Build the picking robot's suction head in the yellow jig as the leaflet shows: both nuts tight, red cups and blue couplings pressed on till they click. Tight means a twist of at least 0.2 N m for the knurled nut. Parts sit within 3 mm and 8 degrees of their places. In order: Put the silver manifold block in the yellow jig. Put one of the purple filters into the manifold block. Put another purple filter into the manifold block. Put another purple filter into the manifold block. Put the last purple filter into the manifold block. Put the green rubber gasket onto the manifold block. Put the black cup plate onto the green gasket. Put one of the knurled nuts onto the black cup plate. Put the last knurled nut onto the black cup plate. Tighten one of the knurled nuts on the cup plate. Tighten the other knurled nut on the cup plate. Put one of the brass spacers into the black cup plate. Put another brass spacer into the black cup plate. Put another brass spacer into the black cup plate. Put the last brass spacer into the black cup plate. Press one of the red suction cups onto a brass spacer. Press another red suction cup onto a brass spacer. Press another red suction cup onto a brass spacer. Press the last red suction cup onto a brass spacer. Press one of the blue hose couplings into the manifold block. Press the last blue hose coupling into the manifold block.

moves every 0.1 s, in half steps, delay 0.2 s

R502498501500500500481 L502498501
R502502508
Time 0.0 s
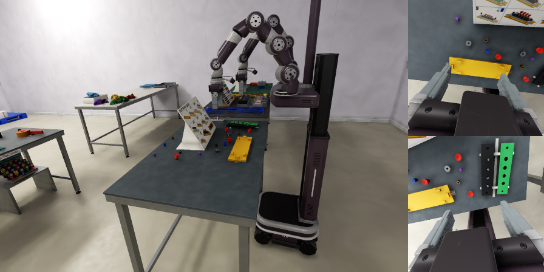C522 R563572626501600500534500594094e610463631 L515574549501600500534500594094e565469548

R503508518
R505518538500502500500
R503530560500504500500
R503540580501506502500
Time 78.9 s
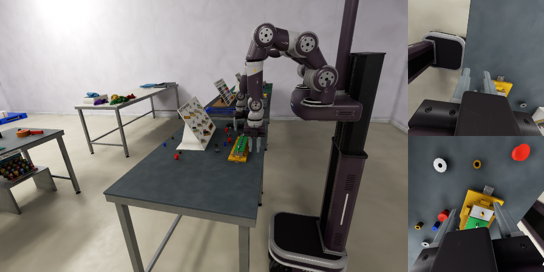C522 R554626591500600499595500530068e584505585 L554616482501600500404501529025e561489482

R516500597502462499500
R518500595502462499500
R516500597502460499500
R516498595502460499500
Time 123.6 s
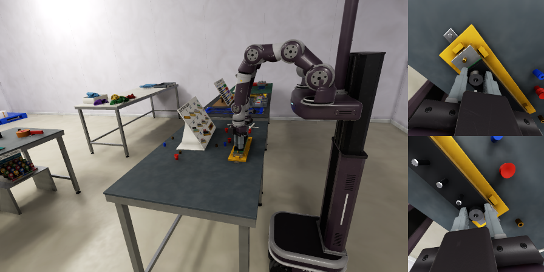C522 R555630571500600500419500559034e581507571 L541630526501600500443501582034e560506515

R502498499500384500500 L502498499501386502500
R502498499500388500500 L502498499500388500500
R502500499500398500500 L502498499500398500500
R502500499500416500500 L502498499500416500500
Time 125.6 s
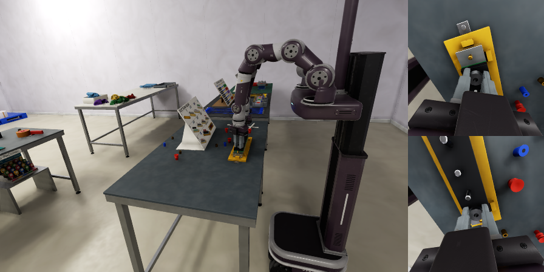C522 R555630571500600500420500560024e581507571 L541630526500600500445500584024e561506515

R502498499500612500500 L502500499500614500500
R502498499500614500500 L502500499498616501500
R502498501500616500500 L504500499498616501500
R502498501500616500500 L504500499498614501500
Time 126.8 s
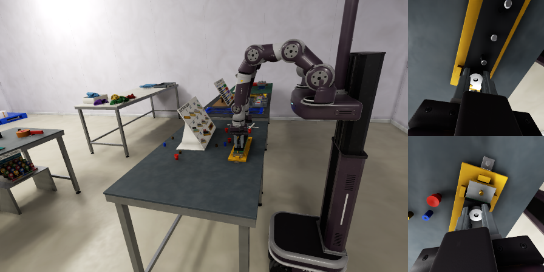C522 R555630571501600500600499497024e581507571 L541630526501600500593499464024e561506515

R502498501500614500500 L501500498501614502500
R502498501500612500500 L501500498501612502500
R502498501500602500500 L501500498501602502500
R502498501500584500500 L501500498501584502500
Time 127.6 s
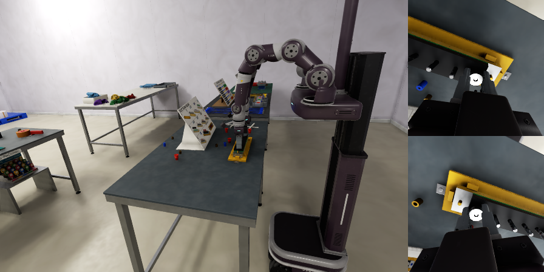C522 R555630571500600500520499402024e581507571 L541630526501600500486500401024e561506515

hold
hold
R502498501500466500510 L502500499500466500510
R502498501500428500500 L502500499500430500500
R502498501500402500500 L502500499500404500500
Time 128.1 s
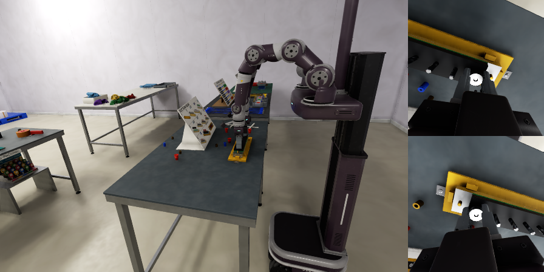C522 R555630571501600500527499404026e581507571 L541630526501600500494500400026e561506515

R504500499500392500500 L500498500500392500500
R504500499500388500500 L500498500500388500500
R502498499500386500500 L502498499500386500500
R502498499500386500500 L502498499500386500500
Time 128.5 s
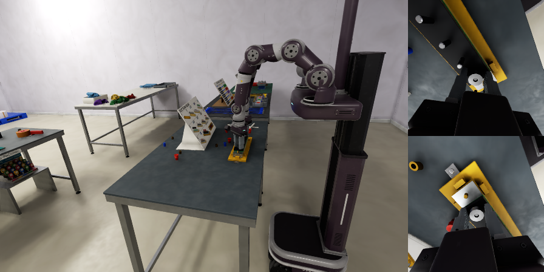C522 R555630571501600500586499450034e581508571 L541630526501600500565500424034e561507514

R502498499500386500500 L502498499500386500500
R502498499500388500500 L502498499500388500500
R502498499500386500500 L502498499500386500500
R502498499500384500500 L502498499500384500500
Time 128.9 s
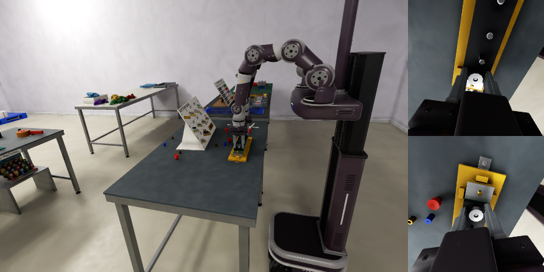C522 R555630571501600500595499530034e581507571 L541630526500600500600500496034e561506514

R502498499500386500500 L502498499500386500500
R502498499500386500500 L502498499500386500500
R502500499500386500500 L502498499500386500500
R502500499500386500500 L502498499500386500500
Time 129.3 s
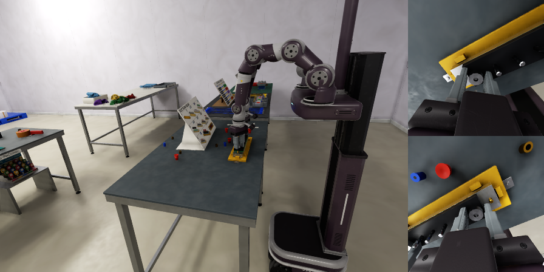C522 R555630571500600500541500591034e581507571 L541630526500600500569500572034e561506515

R500498500500384500500 L502498499502384499500
R502498499500386500500 L502498499502386499500
R502498499501386502500 L502498499500386500500
R502498499501388502500 L502498499500388500500
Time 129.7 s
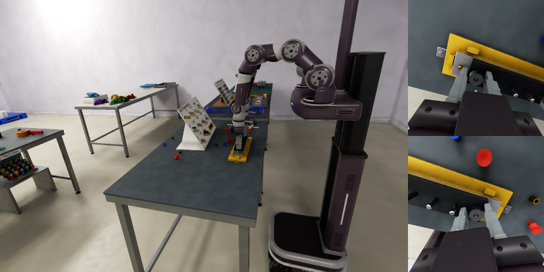C522 R555630571500600500458500591034e581507571 L541630526500600500491500600034e561506514

R502498501500386500500 L502498501500386500500
R502498501500386500500 L502498499500384500500
R502498499500386500500 L502500499500386500500
R501498498502384499500 L502500499501386502500
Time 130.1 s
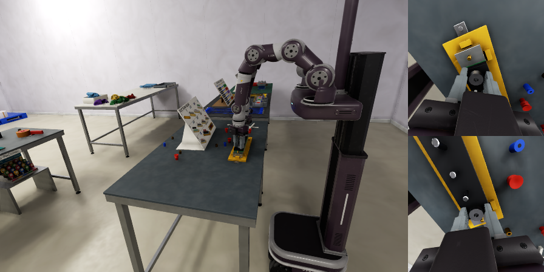C522 R555630571500600499405500531034e581507572 L541630526501600499421501561034e561506515

R502498499501386502500 L502498499501386502500
R502498499501398502500 L502498499500398500500
R502498499500416500500 L502498499500416500500
R502498499500450500500 L502498499500450500500
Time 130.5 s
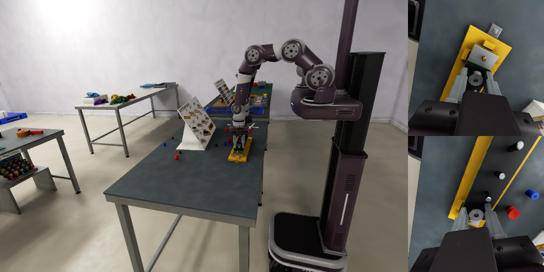C522 R555630571500600500412500452034e581507571 L541630526500600500401500485034e561507515

R502500499500482500466 L502498499500482500466
R502500499
hold
hold
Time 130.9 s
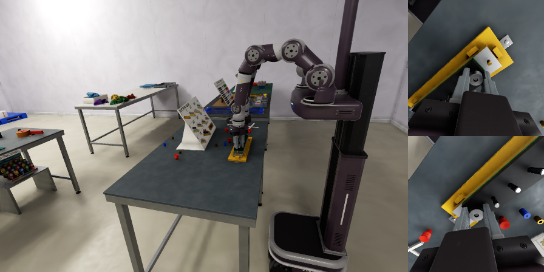C522 R555630571500600500425500434026e581507571 L541630526501600499407500463026e561507515

R502498501500506500500 L502498499500506500500
R502498501500534500500 L502498499500532500500
R502498501500564500500 L502498499500564500500
R502498499500590500500 L502500499500590500500
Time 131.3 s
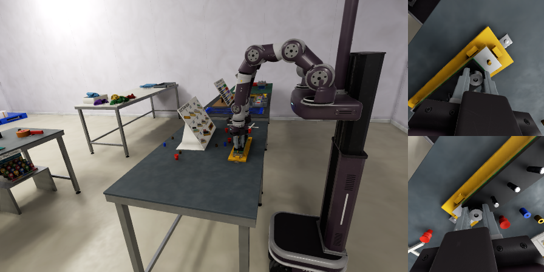C522 R555630571500600500419500442026e581507571 L541630526501600499404500472026e561507515

R502498499500604500500 L502500499500604500500
R502498499500610500500 L502500499500608500500
R502498499500610500500 L502500499500610500500
R502498501500610500500 L502500499500610500500
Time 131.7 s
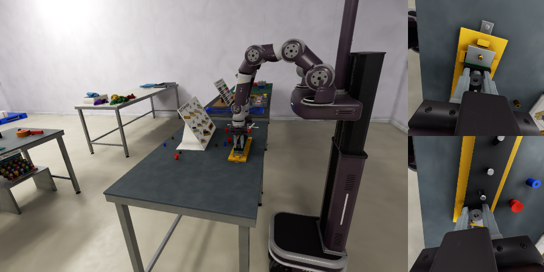C522 R555630571500600500400500510026e581507571 L541630526500600500410500543026e561507515

R502498501500610500500 L502500499500610500500
R502498501500610500500 L504500499500610500500
R502498501500610500500 L504500499500610500500
R502498501500610500500 L504500499500610500500
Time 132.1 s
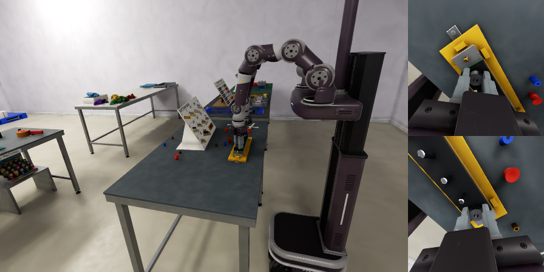C522 R555630571500600500438500579026e581507571 L541630526500600500468500595026e561507515

R502498501500610500500 L504500499500610500500
R502498501500610500500 L504500499500610500500
R502498501500610500500 L504500499500610500500
R502498501500610500500 L504500499500610500500
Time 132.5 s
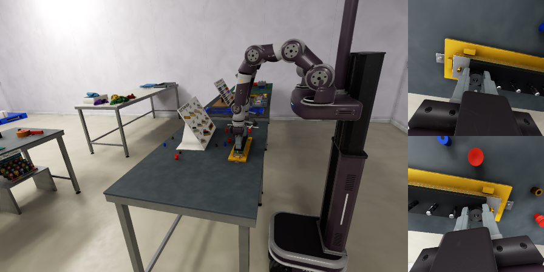C522 R555630571500600500515500599026e581507571 L541630526500600500547500588026e561507515

R502498501500610500500 L503500497500610500500
R502498501500610500500 L503500497500610500500
R502498501500610500500 L503500497500610500500
R502498501500610500500 L503500497500610500500
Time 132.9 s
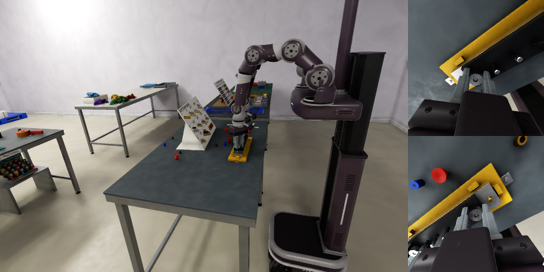C522 R555630571501600500582499558026e581508571 L541630526501600500596499526026e561507514

R502498501500610500500 L501500498501610502500
R502498501500612500500 L501500498499612502500
R502498501500610500500 L501500498499608502500
R502498499500602500500 L502500499500600500500
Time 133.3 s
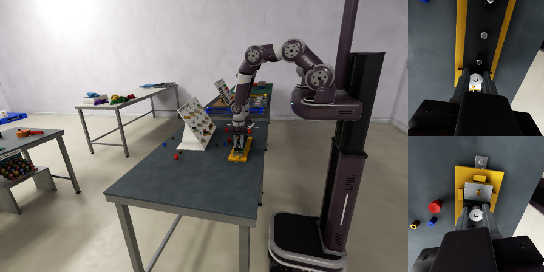C522 R555630571501600500598499482026e581508571 L541630526500600500586500449026e561507514

R502500499500584500500 L502498499500582500500
R502500499500550500500 L502498499500550500500
hold
L504498499
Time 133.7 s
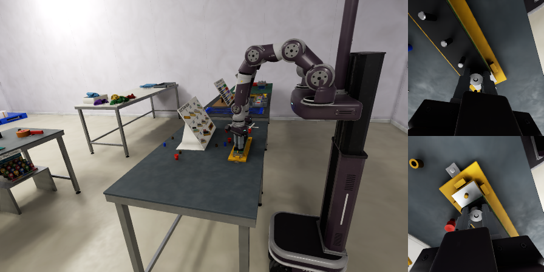C522 R555630571501600500573499431024e581508571 L541630526500600500545500411024e561507514

hold
hold
R502498499500520500500 L504498499500518500500
R502498499500532500500 L504498499500532500500
R500498500501526502500 L504498499500526500500
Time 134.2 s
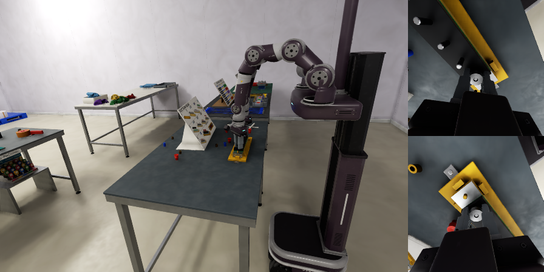C522 R555630571501600500569499428025e581508571 L541630526500600500541500409024e561507514

R500498500501512502510 L504498499500512500510
R500498500500504500509 L504498499500504500509
L502498499
R502500499
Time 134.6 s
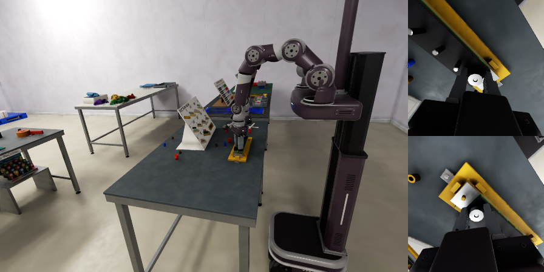C522 R555630571501600500560499420034e581508571 L541630526501600500531500405034e561507514

hold
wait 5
R501498498
hold
hold
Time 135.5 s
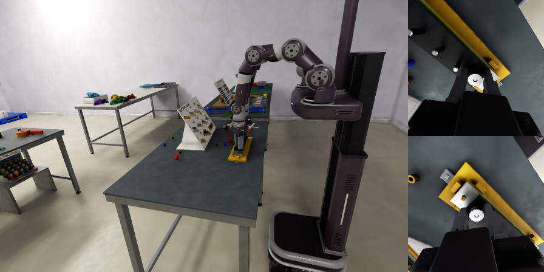C522 R555630571501600500560499420034e581508571 L541630526501600500530500405034e561507514

hold
R504488499 L502486499
R504472501 L502472499
R503448503 L501450498500498500500
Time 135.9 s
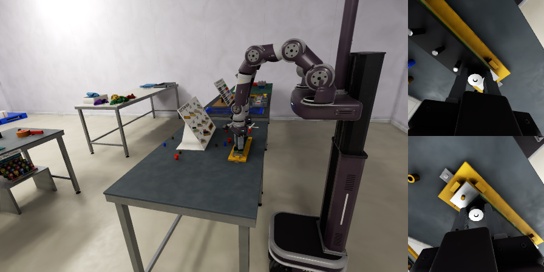C522 R555629571501600500560499420034e581507571 L541630526501600500530500405034e561506514

R503430510 L502434491500492500500
R507432531 L502440472500474500500
R513442559 L500460452500456500500
R516456583 L497480434499436498500
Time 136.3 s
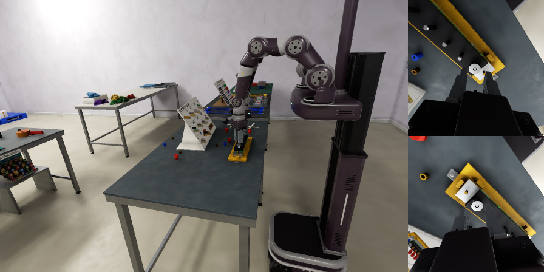C522 R556617574500600500560499420034e586497573 L541618523500600501538501407034e565496511

R518466597 L496494422499422498500
R520472603 L496500418498416501500
R522470604 L498500415498414501500
R524470603 L499500413500414500500
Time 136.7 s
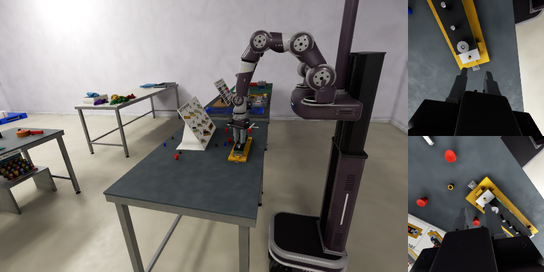C522 R559609593500600499560499420034e591490585 L540616508500600501579500439034e563493500

R522470602 L499500413500416500500
R520472594 L498500421498422499500
R518476582 L498500430498430499500
R512482563 L499500446498448501500
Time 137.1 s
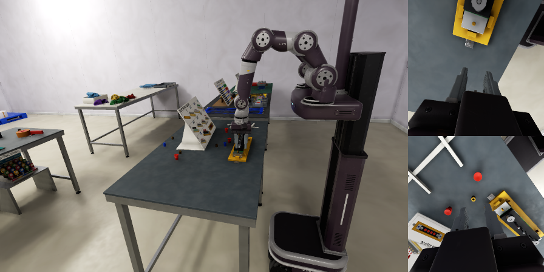C522 R563604614500600499560499420034e597488597 L539616491500600501600500495034e561492488

R509490539 L501500466498468501500
R506494519 L501500483500484500500
hold
hold
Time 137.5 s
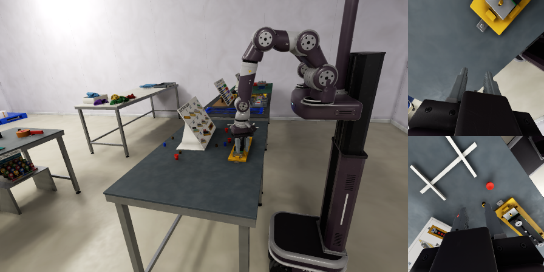C522 R565601623501600499560499420034e599487602 L539616483500600501598500522034e560492482

L502498499
hold
hold
B499501499
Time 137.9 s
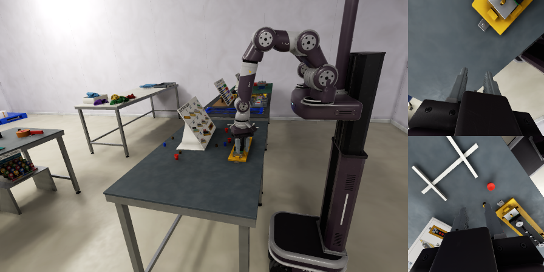C522 R565601623501600499560499420034e599487602 L539616483500600501597500522034e560492482

B496504496
B493509491
B489515486
L503498495500500500500 B485520481
B481525477
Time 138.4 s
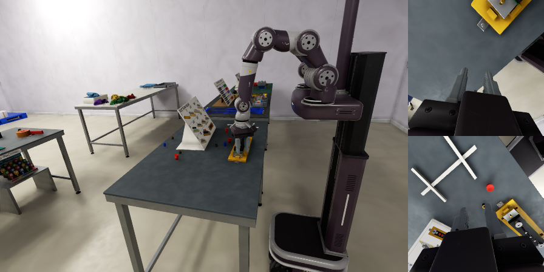C522 R568601622501600499559499419034e603487599 L539616483500600500598500520034e561492480

B477530473
B474534469
B471538464
B469542461
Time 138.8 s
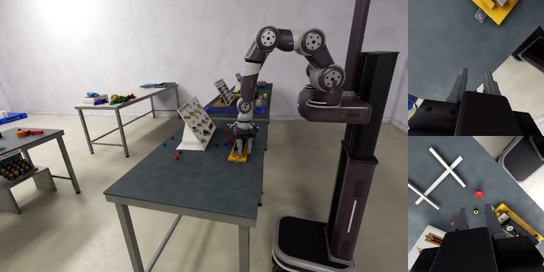C522 R580601614501600499553499415034e614487588 L542616477500600500599500513034e563492473

B467546458
B464549455
B462552452
B460555449
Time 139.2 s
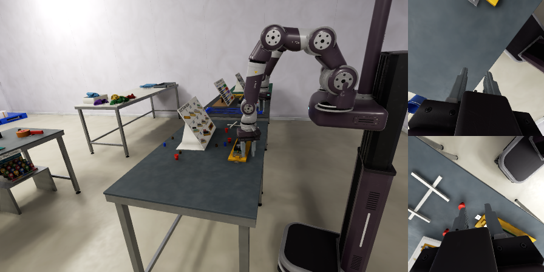C522 R599601600501600499542499409034e630487569 L544616468500600500600500502034e565492461

B458558447
B457560445
B457560445
B456561444
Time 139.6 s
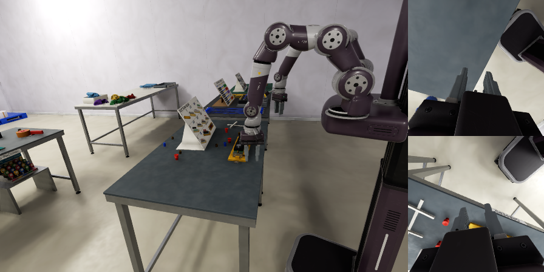C522 R620601579500600499528499404034e646487543 L546616457500600500599500486034e566492446

B456561445
B457561445
B457561444
B457559445
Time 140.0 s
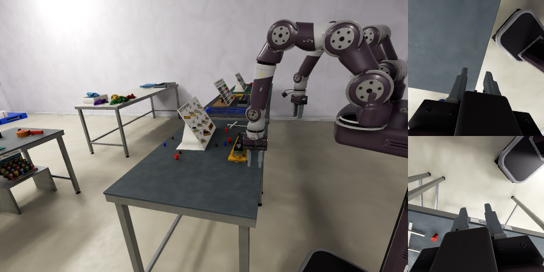C522 R639601552500600499512499401034e659487513 L546616444500600500596500470034e564492430

B458557447
B460556449
B461553451
B463551453
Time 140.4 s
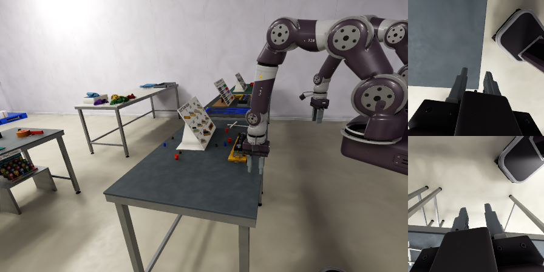C522 R653601524500600499496499400034e666487483 L544616432500600500590500456034e559492416

B466547456
R501498498 B468543460
B470540463
B474535468
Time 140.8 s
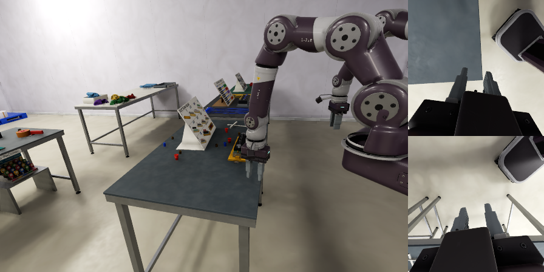C522 R661601499500600499483499402034e669487457 L541616422500600500583500444034e554492405

B477530472
B480525476
B484521480
B488516485
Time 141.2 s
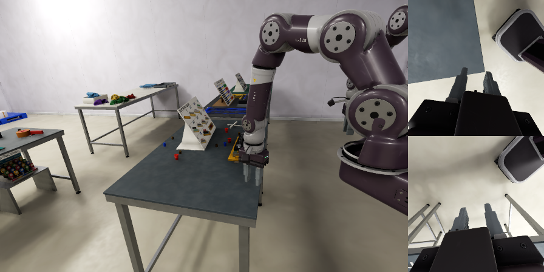C522 R664601481500600499474499404034e669487439 L538616416500600500577500437034e550492398

B492511490
B496505495
hold
hold
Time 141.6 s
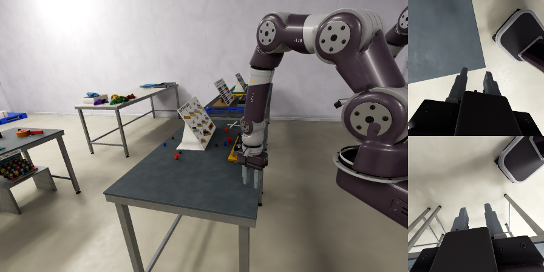C522 R665601473500600499470499405034e668487433 L536616413500600500575500433034e548492395

hold
hold
hold
hold
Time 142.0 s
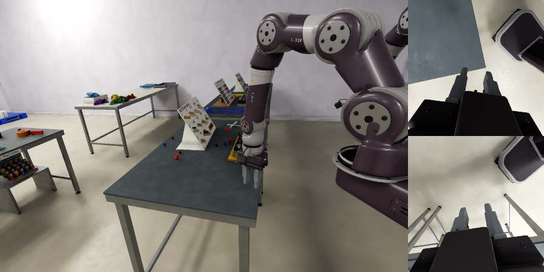C522 R666601473500600499470499405034e668487433 L537616414500600500575500433034e548492395

hold
hold
L494498493500492500500
L483498486500480500500
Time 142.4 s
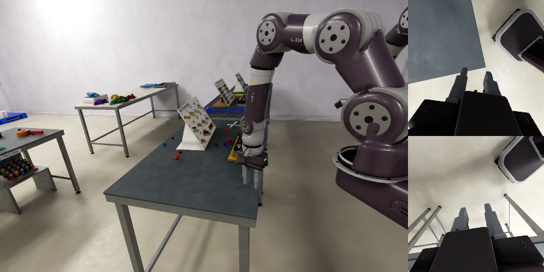C522 R666601473500600499470499405034e668487433 L537616413500600500575500433034e548492395

L465498475500460500500
L450498465500444500500
L438498458500430500500
L432498453500422500500
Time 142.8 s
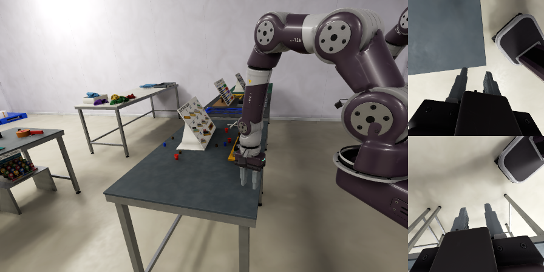C522 R666601473500600499470499405034e668487433 L531616410501600500587500451034e543492392

L428500453501418502500
L428500453499418502500
L429498450498418501500
L429498450500418500500
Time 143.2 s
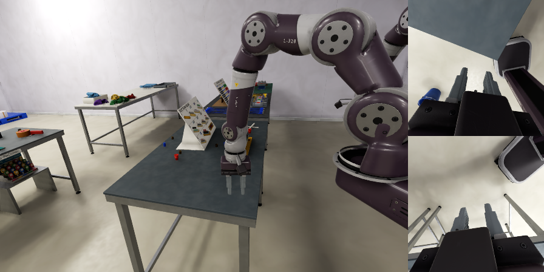C522 R666601473500600499470499405034e668487433 L517616401500600501600500505034e534493384

L427498451500416500500
L427498451499418502500
L429498450499418502500
L429496452498418501500
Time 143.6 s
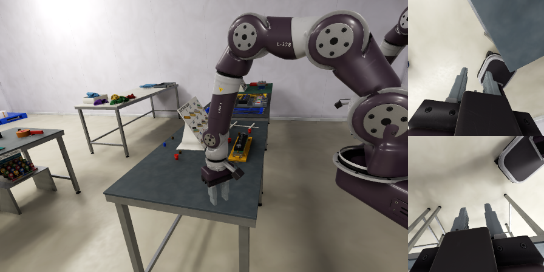C522 R666601473500600499470499405034e668487433 L502616391501600500579499561034e525495375

L429498452500416500500
L429498452501420502500
L434498455499426502500
L445498462498436501500
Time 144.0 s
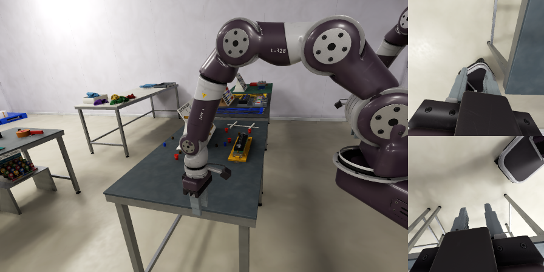C522 R665601473500600499470499405034e668487433 L487616381501600501530499595034e518499367

L459498473499452502500
L476498482501472502500
L491496492501486502500
hold
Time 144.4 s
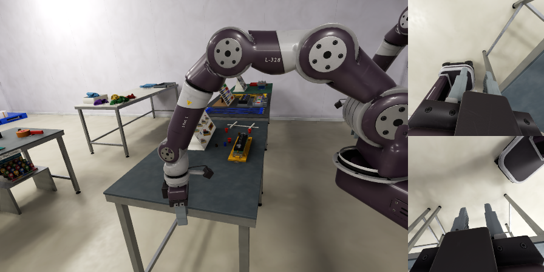C522 R665601473500600499470499405034e668487433 L476616374500600500489500599034e515502363

hold
hold
hold
hold
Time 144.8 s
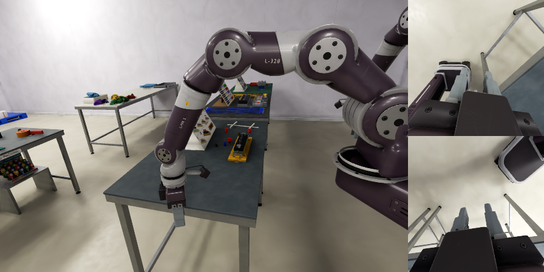C522 R665601473500600499470499405034e668487433 L475616373500600500485500599034e515502363

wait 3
B500501499
B499505498
B498511495
B497517492
B497524489
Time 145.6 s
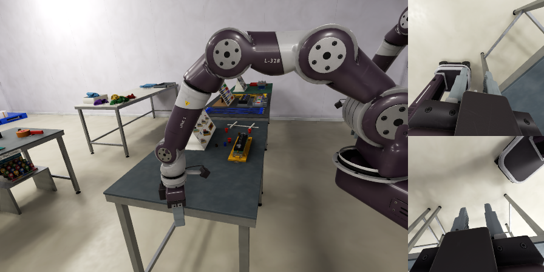C522 R665601473500600499469499405034e667487432 L474616374500600500486500599034e513502362

B496529487
B495535485
B494539483
B494545480
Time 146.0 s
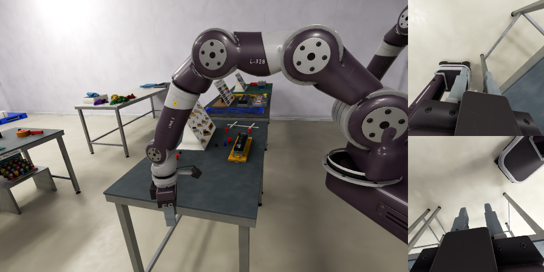C522 R660601467500600499466499406034e659487425 L466616374500600500489500599034e503502361

B494549477
B493554475
B492557474
B492562472
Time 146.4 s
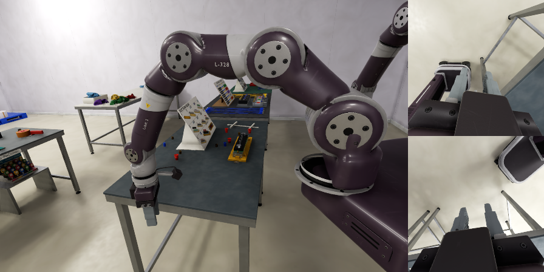C522 R650601456500600499460499408034e646487414 L450616376500600500495500600034e486502361

B492565471
B491568470
B491569469
B491571468
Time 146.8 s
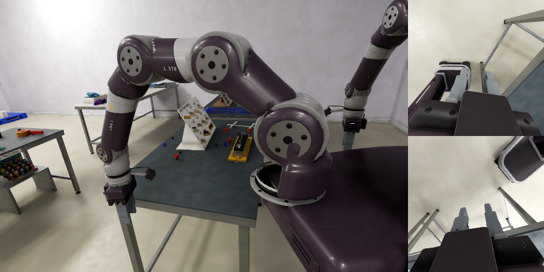C522 R634601443500600499453499412034e627487401 L429616379500600500504500600034e462502362

B491573467
B491573467
B491574466
B491573467
